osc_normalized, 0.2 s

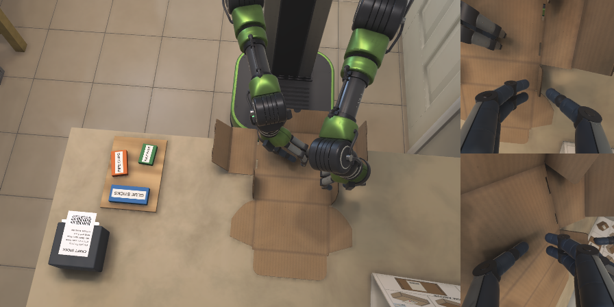R 600 12 31, 26 65 -72, 25 67 70, 26, tips 0 -22 145, 12 21 147, -12 21 147. L 685 114 93, -7 -4 -100, -1 100 -3, 26, tips 0 22 145, 12 -21 147, -12 -21 147. Base. Camera 1063 -115 1193, -37 -5 -93, -10 99 -2

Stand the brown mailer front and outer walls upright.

[0.000, 0.000, 0.000, 0.000, 0.000, 0.000, 0.15, 0.000, 0.000, 0.000, 0.000, 0.000, 0.000, 0.000, 0.000, 0.000, 0.003, 0.000, -0.115, -0.006, -0.020, -0.001, 0.59, 0.000, 0.000, 0.000, 0.000, 0.000, 0.000, 0.000, 0.000, 0.000, 0.000, 0.000, 0.000]
